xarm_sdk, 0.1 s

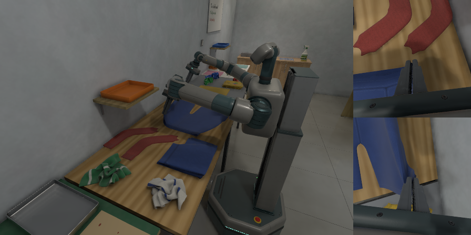R 658 -400 966, 39 11 -92, 87 -38 32, 4. L 680 25 867, 23 45 -86, 97 -16 18, 4. Base. Camera 143 1107 1479, 33 -81 -48, -93 -37 -1
right.set_servo_cartesian([658.4, -400.3, 966.4, 160.6, -14.0, 71.5])
right.set_gripper_position(26)
left.set_servo_cartesian([680.2, 25.5, 866.5, 168.3, -28.0, 86.4])
left.set_gripper_position(26)
base.move(0.0, 0.0, 0.0)

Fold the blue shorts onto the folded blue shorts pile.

right.set_servo_cartesian([659.1, -401.4, 966.8, 160.4, -13.8, 71.5])
right.set_gripper_position(21)
left.set_servo_cartesian([680.9, 25.9, 865.8, 168.2, -28.2, 86.4])
left.set_gripper_position(17)
base.move(-2.6, 0.1, 0.0)
